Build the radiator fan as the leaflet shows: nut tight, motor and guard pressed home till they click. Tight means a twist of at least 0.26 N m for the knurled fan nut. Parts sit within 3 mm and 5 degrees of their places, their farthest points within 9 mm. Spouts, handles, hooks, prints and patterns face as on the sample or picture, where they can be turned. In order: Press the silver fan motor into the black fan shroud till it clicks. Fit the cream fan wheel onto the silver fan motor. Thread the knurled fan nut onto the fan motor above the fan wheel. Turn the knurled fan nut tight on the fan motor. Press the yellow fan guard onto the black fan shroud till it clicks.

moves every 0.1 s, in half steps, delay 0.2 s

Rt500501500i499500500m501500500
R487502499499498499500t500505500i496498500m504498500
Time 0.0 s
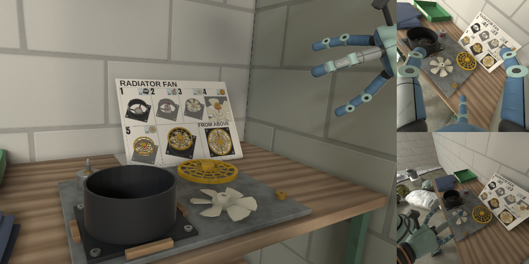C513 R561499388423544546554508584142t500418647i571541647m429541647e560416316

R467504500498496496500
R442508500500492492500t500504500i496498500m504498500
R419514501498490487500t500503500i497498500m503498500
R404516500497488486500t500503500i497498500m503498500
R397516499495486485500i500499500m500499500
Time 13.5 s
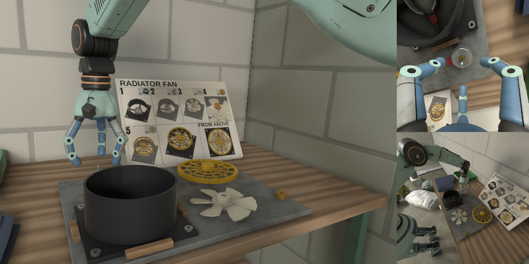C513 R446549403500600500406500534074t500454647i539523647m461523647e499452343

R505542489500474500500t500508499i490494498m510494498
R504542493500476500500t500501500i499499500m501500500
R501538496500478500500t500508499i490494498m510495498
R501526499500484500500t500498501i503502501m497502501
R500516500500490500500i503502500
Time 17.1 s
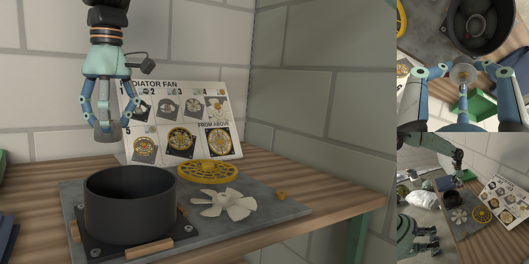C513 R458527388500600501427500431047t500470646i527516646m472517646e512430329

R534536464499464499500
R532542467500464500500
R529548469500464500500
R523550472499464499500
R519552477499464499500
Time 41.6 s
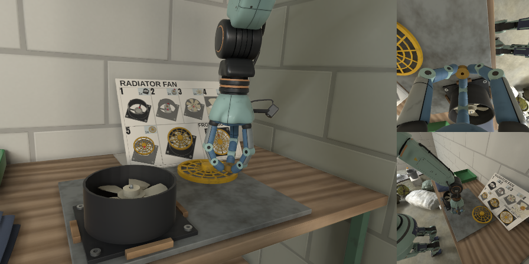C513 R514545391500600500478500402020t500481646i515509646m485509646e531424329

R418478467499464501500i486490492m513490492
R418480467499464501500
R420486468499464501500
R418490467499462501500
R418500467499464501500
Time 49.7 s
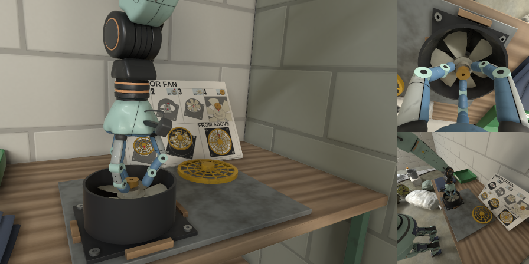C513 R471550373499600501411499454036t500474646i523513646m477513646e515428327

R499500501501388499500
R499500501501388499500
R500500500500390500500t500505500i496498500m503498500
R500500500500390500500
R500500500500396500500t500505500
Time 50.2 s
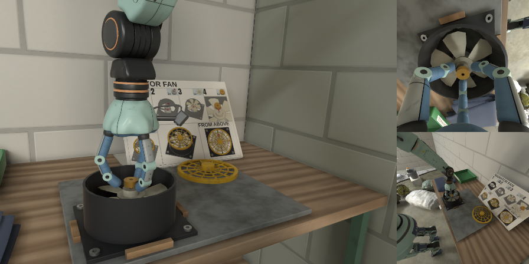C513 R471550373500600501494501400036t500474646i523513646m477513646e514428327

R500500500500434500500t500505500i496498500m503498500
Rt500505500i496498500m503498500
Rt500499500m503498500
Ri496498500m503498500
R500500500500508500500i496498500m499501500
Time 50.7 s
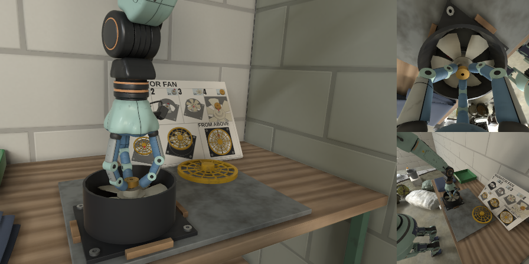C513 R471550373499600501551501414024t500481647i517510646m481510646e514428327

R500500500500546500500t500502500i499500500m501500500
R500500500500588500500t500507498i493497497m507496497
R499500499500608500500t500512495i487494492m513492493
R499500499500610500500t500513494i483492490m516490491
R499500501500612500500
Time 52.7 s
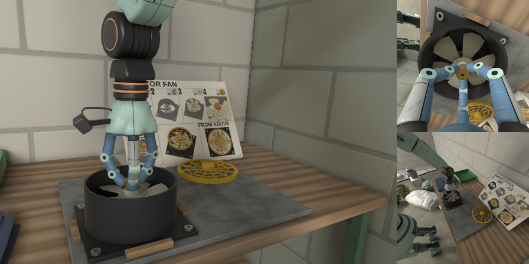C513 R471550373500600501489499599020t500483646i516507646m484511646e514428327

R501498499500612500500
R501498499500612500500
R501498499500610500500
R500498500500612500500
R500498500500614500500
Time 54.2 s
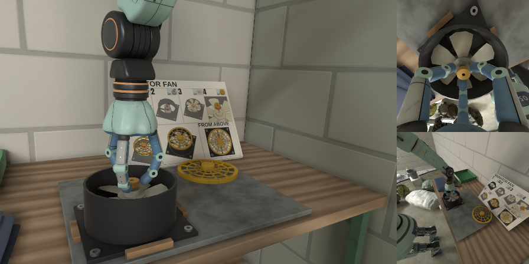C513 R471550373499600501582501443036t500475646i522512646m477514646e514428327

R500500500500454500500
R500500500500412500500t500499501
R500500500500392500500
R500500500500388500500
R500500500500388500500
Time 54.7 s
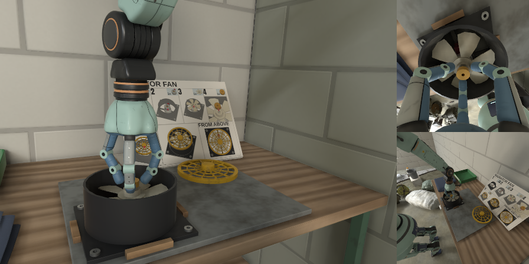C513 R471550373499600501599501483036t500474646i523513646m477513646e514428327

R501500499500386500500
R501500499500388500500
R500500500500388500500
R500500500500388500500
R500500500500386500500
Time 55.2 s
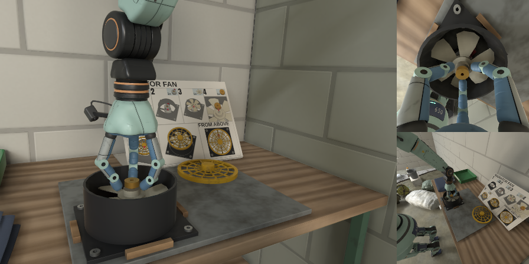C513 R471550373499600501564500577037t500473647i523513646m477513646e514428327

R500500500500388500500
R500500500500388500500
R500500500500386500500
R500500500500388500500
R500500500500390500500
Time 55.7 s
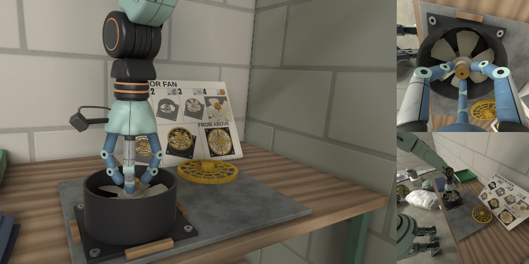C513 R471550373499600501465499594037t500473647i523513646m477513646e515428327

R500500500500388500500
R500500500501388499500
R500500500501388499500
R500500500500388500500
R500500500500390500500
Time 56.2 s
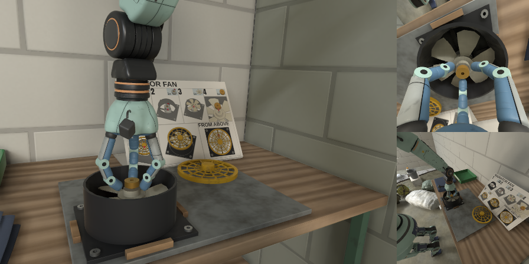C513 R471550373499600501401499517037t500473647i523513646m477513646e514428327

R500500500500388500500
R500500500500388500500
R500500500500388500500
R500500500501386499500
R500500500501388499500
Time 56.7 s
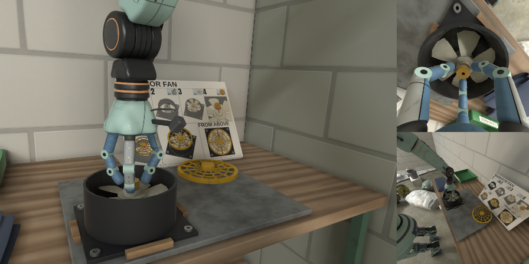C513 R471550373499600500436500423037t500473647i523513646m477513646e515428327

R500500500500390500500t500506500i496498501m503498501
R500500500500388500500
R500500500500394500500t500506499i496498500m504498500
R500500500500434500500t500506500i495497500m505497500
Rt500505500i495497500m505497500
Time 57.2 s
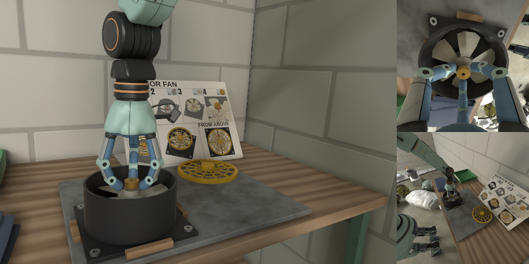C513 R471550373500600501534501406030t500478647i520511647m479512647e514428327

Rt500502500i495497500m504497500
R500500500500500500500t500502499i498499499m501499499
Rt500507497i493496496m508496496
R500500500500508500500t500512495i487493493m514492493
R500500500500546500500t500515493i483490490m518490490
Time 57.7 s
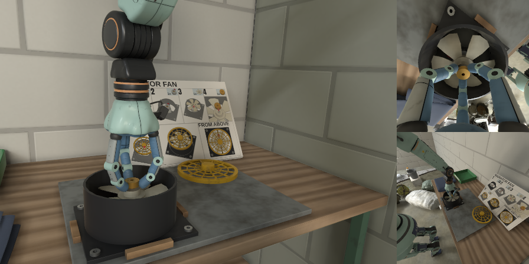C513 R471550373499600501551501414022t500482647i517509647m482510647e514428327

R500500500500588500500
R500500500500608500500i483492491m516489491
R500498500500612500500t500513494i482493491m515488491
R499498499500612500500i482494491
R499498499500614500500
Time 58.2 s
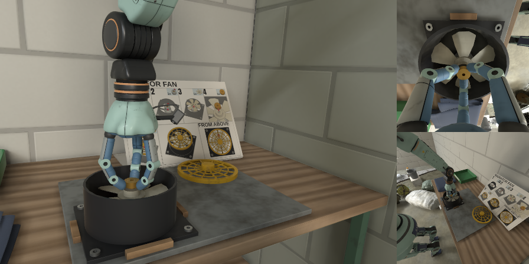C513 R471550373500600501479501402020t500483646i517507646m485511646e514428327

R500498500500612500500
R499500501500612500500
R497500500500614500500
R499498499500614500500i481494491m514487491
R500498500500612500500
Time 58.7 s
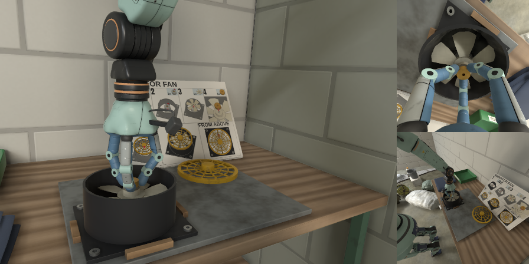C513 R471550373500600501405500470020t500483646i517507646m484510646e514428327

R499500501500612500500
R499500501501610501500
R499498501501612501500
R500498503500612500500
R500500503500612500500
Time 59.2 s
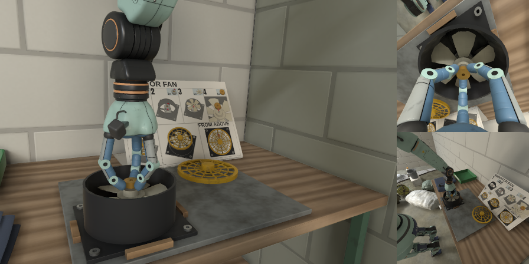C513 R471550373499600501426499567020t500483647i516508646m484510646e514428327

R500500503500612500500i482495491
R501498501500614500500
R501498501500614500500
R501500501500612500500
R501500501500612500500
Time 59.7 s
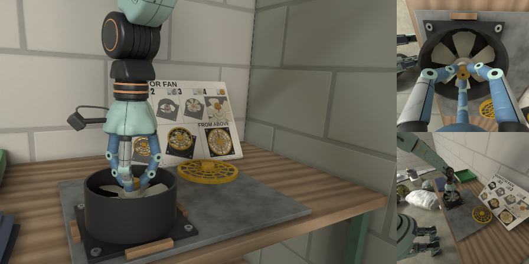C513 R471550373500600500521500598020t500483647i516508646m483509646e514428327

R500498500500612500500
R501498499500612500500
R501500499501612499500
R501500499501612499500
R500498500500612500500t500510496i487496494m512491494
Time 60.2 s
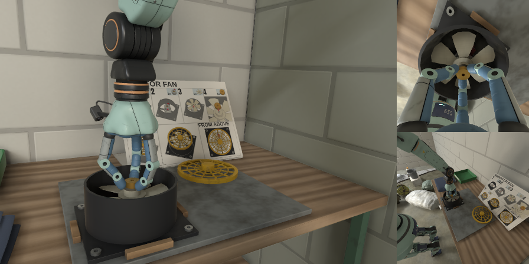C513 R471550373499600500595500531020t500483647i515509646m483509646e514428327

R500498500500612500500t500503498i495498498m504497498
R500500500500604500500t500499500i501500500m499500500
R500500500500566500500t500497500i503501500m497501500
Rt500495500i504503500m495502500
Rt500491500i506505500m493503500
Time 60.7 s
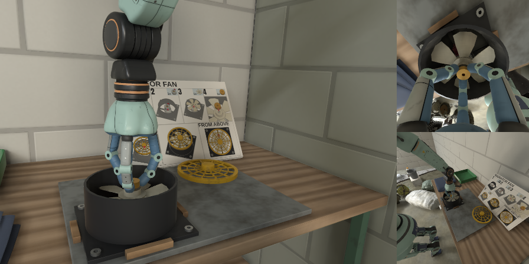C513 R471550373499600500583501444024t500481647i518509647m482511647e514428327

Rt500494500m496502500
Ri503502500m499501500
R500500500500476500500
R500500500500432500500
R500500500500398500500
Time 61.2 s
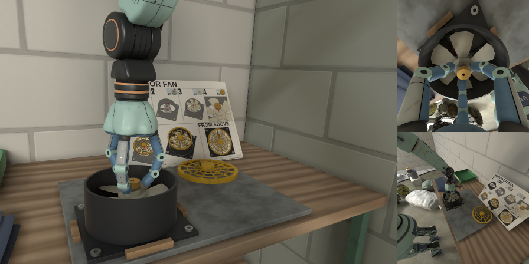C513 R471550373499600500586501449037t500474647i523513647m477513647e514428327

R500500500500388500500
R500500500500388500500
R500500500500388500500
R500500500500388500500
R500500500500388500500
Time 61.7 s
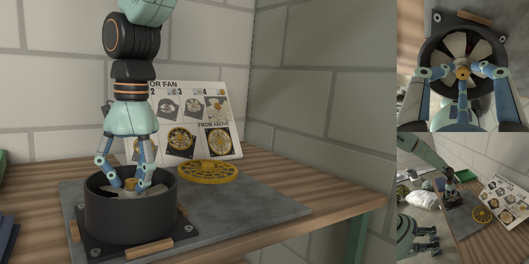C513 R471550373500600501590500544036t500474647i523513647m477513647e514428327

R500500500500388500500
R500500500500390500500
R500500500499388501500
R500500500499388501500
R500500500500386500500
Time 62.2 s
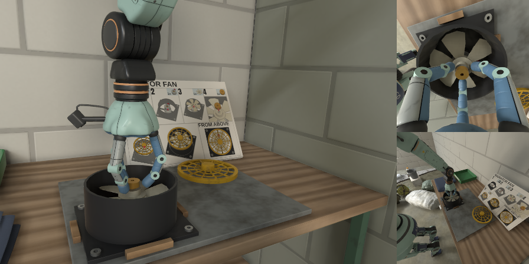C513 R471550373499600501507499600036t500474647i523513647m477513647e514428327

R500500500500388500500
R500500500500388500500
R500500500500388500500
R500500500500388500500
R500500500500388500500
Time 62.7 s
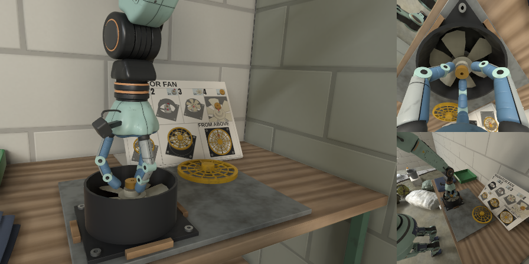C513 R471550373499600501417499556036t500474647i523513647m477513647e514428327

R500500500500388500500
R500500500500388500500
R500500500500388500500
R500500500500388500500
R500500500500388500500
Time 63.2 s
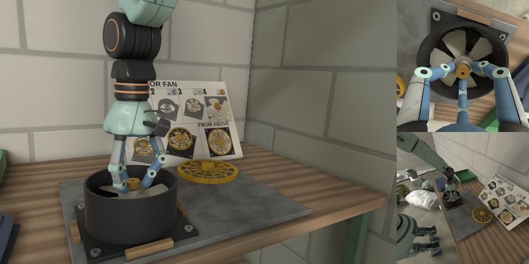C513 R471550373499600500410499456036t500474647i523513647m477513647e514428327

R500500500501388501500
R500500500501388501500
R500500500500388500500
R500500500501388499500t500505500i495497500m505497500
R500500500500390500500
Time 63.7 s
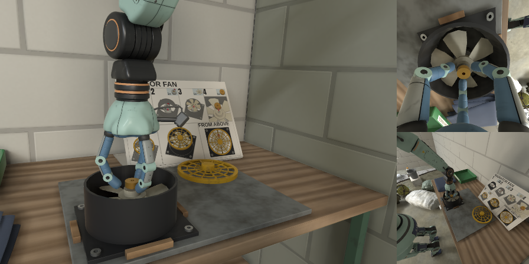C513 R471550373499600500494500400036t500474647i523513647m477513647e514428327

R500498500500414500500t500505500m505497500
R500500500500458500500t500505500i495497500m505497500
Rt500505500i495497500m505497500
Rt500505500i499500500m501500500
R500500500t500501500i497499499m503499499
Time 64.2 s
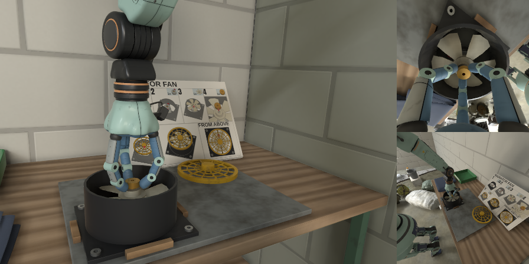C513 R471550373499600501551501414023t500481647i518510647m483509648e514428327

R500500500500526500500t500506497i491495495m510495495
R500500500500570500500t500510495i484491492m516491492
R500500500500600500500t500513493i481490489m519489489
R500500500500610500500i481491490m517490490
R500500500500612500500
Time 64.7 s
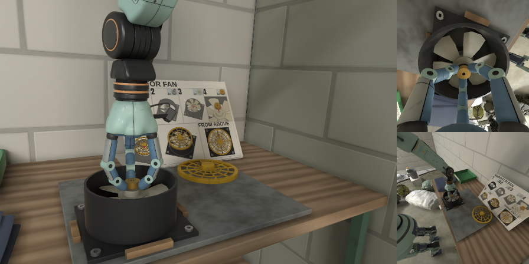C513 R471550373499600501509501400020t500483646i518509647m485509647e514428327

R500500500500612500500m516491491
R499500499500612500500
R499500499500612500500
R500500500500612500500
R500498500500612500500
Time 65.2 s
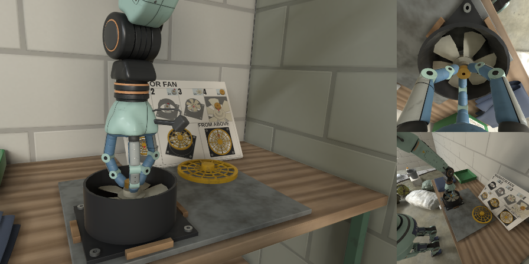C513 R471550373499600501419500442020t500483646i518509647m485508646e514428327

R500498500500612500500
R499500499500612500500
R499500499500612500500
R500500500500610500500
R499500501500612500500
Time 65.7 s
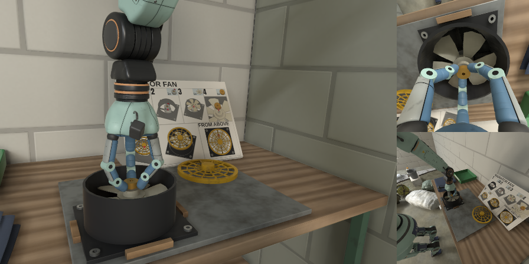C513 R471550373499600501409499541020t500483646i517508647m485508646e514428327

R499500501500614500500
R499500501500612500500
R500498500500612500500
R499500501500612500500
R499500501500614500500
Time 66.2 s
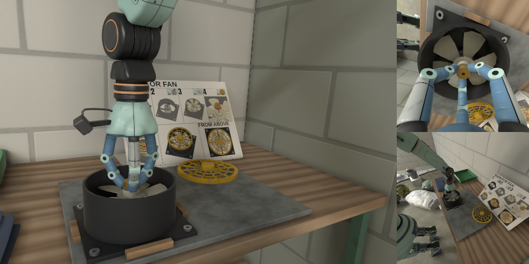C513 R471550373500600500489499599020t500483646i517508647m485508646e514428327

R499498501501612501500
R500500503501614501500i481493491
R500500503500612500500
R501500501500612500500
R501500501500612500500
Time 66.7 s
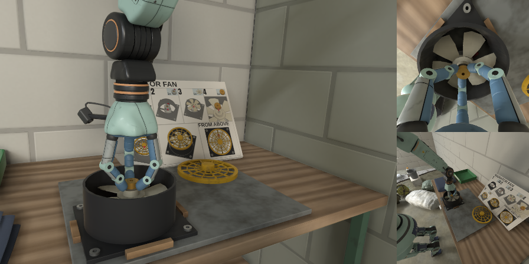C513 R471550373499600501581500559020t500482646i517509647m484507646e514428327

R501498501500612500500
R501498501500614500500t500507497i491496496m509496496
R500500500500612500500t500499500i499500500m500499500
R500500500500586500500t500498500i502501500m498501500
R500500500500542500500t500496500i503502500m497502500
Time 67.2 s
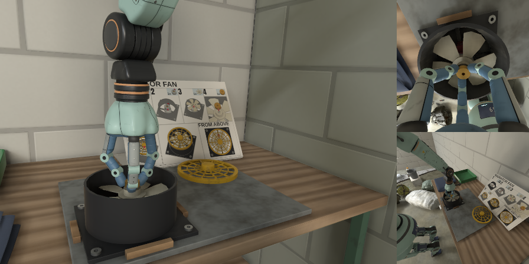C513 R471550373499600501591501460021t500482646i517509647m484508647e514428327

Rt500493500i506504500m493504500
Rt500493500i505504500m494504500
R500500500500500500500t500496500i503502500m496503500
R500500500500494500500m499502500
R500500500500456500500
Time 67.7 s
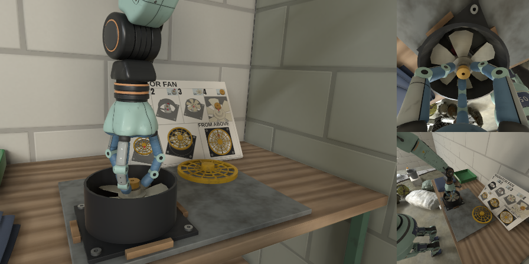C513 R471550373499600501582501443036t500474647i523513647m477512647e514428327

R500500500500416500500
R500500500500398500500
R500500500500394500500
R500500500500394500500
R500500500500392500500
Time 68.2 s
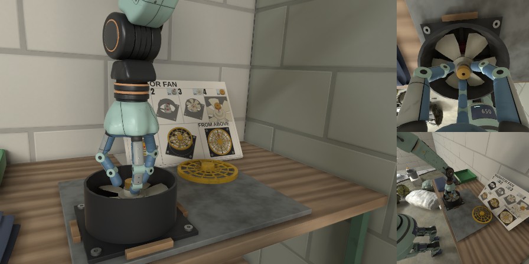C513 R471550373499600501599501510037t500474647i523513647m477513647e514428327

R500500500500392500500
R500500500500392500500
R500500500500394500500
R500500500500394500500
R500500500500392500500
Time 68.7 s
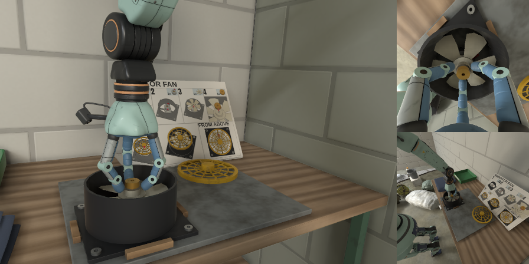C513 R471550373499600501545500589037t500474647i523513647m477513647e514428327

R500500500500392500500
R500500500500394500500
R500500500500394500500
R500500500500394500500
R500500500500394500500
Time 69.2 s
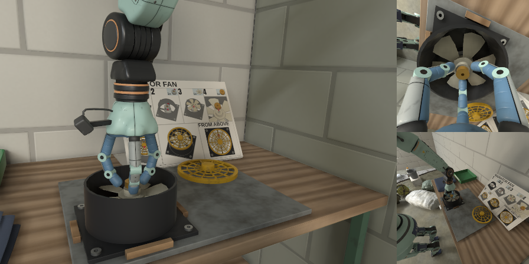C513 R471550373499600501449499586037t500474647i523513647m477513647e514428327

R500500500500394500500
R500500500500394500500
R500500500500392500500
R500500500500392500500
R500500500500394500500
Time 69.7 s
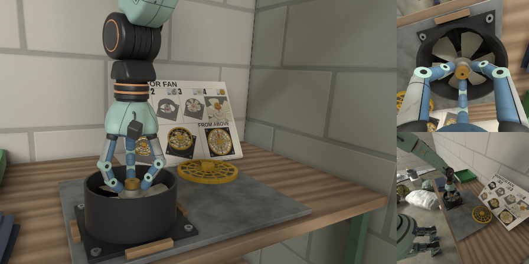C513 R471550373499600501400499504037t500474647i523513647m477513647e514428327

R500500500500394500500
R500500500500394500500
R500500500500394500500
R500500500500394500500
R500500500501394501500t500505500i495497500m505497500
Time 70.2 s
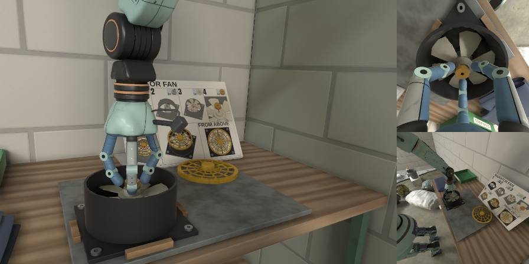C513 R471550373499600500442500419037t500474647i523513647m477513647e514428327

R500500500501394501500
R500500500500400500500t500505500i495497500m505497500
R500500500501436499500t500505500i494497499m505497499
R500500500500476500500t500505500i494497500m505497500
Rt500505500i499500500m505497500
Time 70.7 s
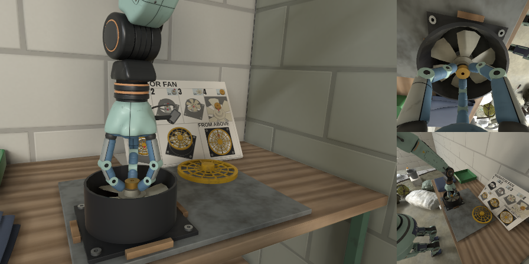C513 R471550373499600501524501403025t500479647i518510647m482510647e514428327

Rt500504498i494497497m506497497
R500500500500508500500t500511494i485491491m515492491
R500500500500546500500t500515492i480488488m519490488
R500500500500586500500t500514493i481489489m517491490
R501498499500594500500
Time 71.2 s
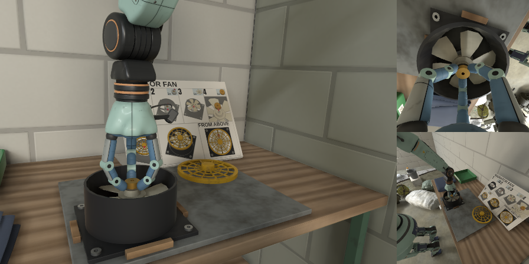C513 R471550373499600500512501401020t500482646i517509647m485508646e514428327

R501498499500584500500t500515492i479489487m519490488
R500498500500578500500t500517491i476487485m521488486
R500498500500576500500t500516492i478488487m519489488
R500498500500576500500t500514493i478490488m516489490
R501498499500574500500t500516492i475491486m517486489
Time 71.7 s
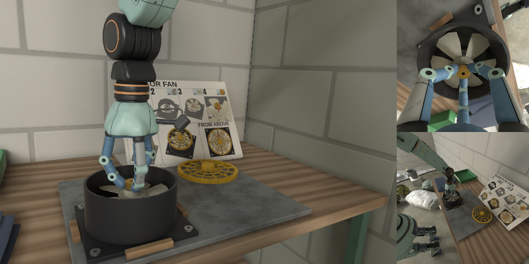C513 R471550373499600501438500422020t500482646i518507647m487510646e514428327

R501498499500556500500t500518491i472492484m518482486
R500498500500538500500t500519490i471494483m519480484
R500498500500528500500i471496484m518478484
R500500500500494500500i470497484m517476484
Ri470498484m516475484
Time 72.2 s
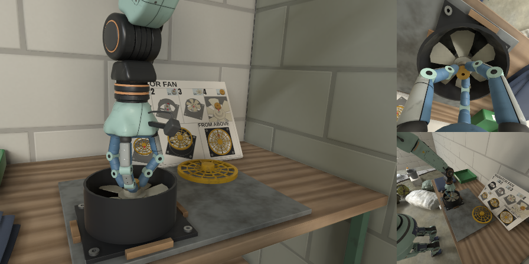C513 R471551373499600501409500459019t500483646i518503646m489514646e514428327

hold
Rt501518490i470499484m517475484
hold
R500500500500504500500i469500484m516474484
R499500501500512500500
R499500501500522500500t501518491i469501484m516473484
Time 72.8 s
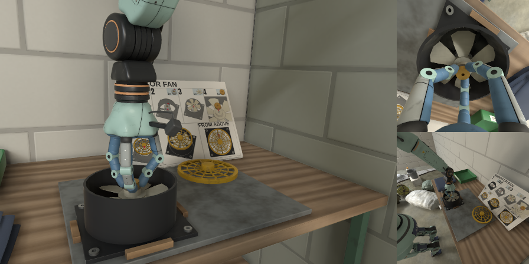C513 R472551373499600501412500452019t500483645i517504646m487512646e514428327

R499500501500526500500
R499500501500526500500t501518491i469502484m516472483
R499500501500520500500
R499500501500514500500t501518491i468503484m515471483
R500500500500500500500t501518491
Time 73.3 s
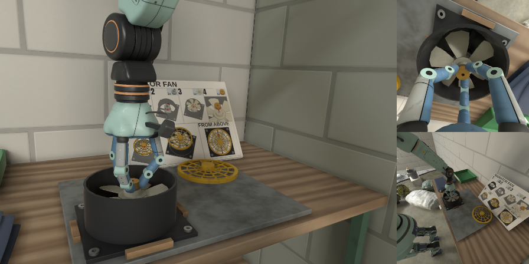C513 R471551373499600501405500470019t500483646i517504646m487512646e514428327

Rt501518490
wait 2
Rt501518490i470503484m517472482
Rt501516491i472499485m519476483
Rt500507497i488498495m509491495
R499498501t500499500i501500500m500501500
Rt500497500i502502500m498501500
Rt500496500i503503500m496501500
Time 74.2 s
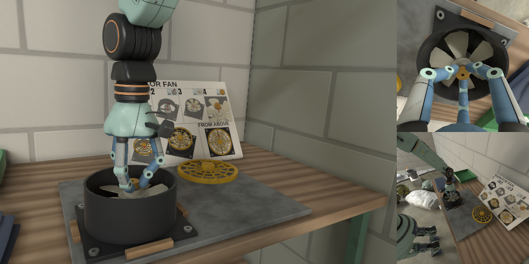C513 R471550373499600501405500469021t500482646i517505646m485512646e514428327

Rt500493500i505507500m493502500
Ri506508500m493502500
Ri504506500m495501500
R501494501i501503500m498500500
R501474501
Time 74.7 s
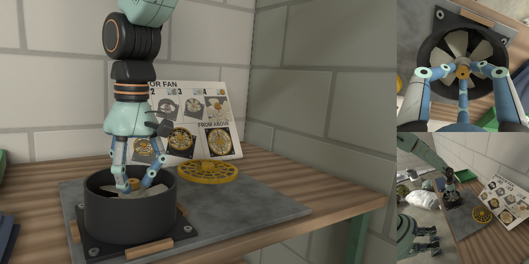C513 R471550373499600501405500470037t500474646i524513646m477514646e514428327

R503452506
R508430515
R515416534t500492500i506503500m494503500
R527422553
R537440571
